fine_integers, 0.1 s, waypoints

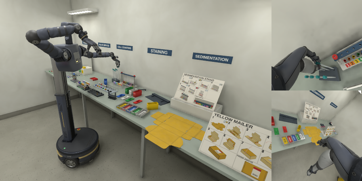R 425 -331 599, 0 0 -100, 100 0 0, 96, tips 15 -12 123, 21 106 124, 4 106 125, -13 107 122, -28 104 102. L 409 728 276, 0 0 -100, -57 -82 -1, 5, tips 15 -37 125, 23 -56 126, 6 -58 126, -10 -42 59, -22 -41 53. Base. Camera 886 -1572 777, -8 93 -36, 100 9 2
42492,-33148,59935,-22212,-22215,4,9600,1494,-1207,12305,2111,10566,12424,395,10633,12532,-1254,10669,12162,-2815,10436,10223,40932,72812,27565,-29929,9366,-22,520,1517,-3672,12537,2337,-5626,12648,645,-5758,12632,-1033,-4177,5856,-2170,-4058,5318,0,0,0

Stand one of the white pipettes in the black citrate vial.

42572,-33041,60024,-22212,-22220,10,9600,1492,-1200,12307,2112,10562,12425,393,10631,12533,-1256,10666,12164,-2815,10434,10224,40962,72849,28094,-30017,9399,-39,0,1520,-3975,12466,2379,-5533,12589,638,-5572,12561,-962,-4116,5900,-2128,-4052,5305,-1,0,12
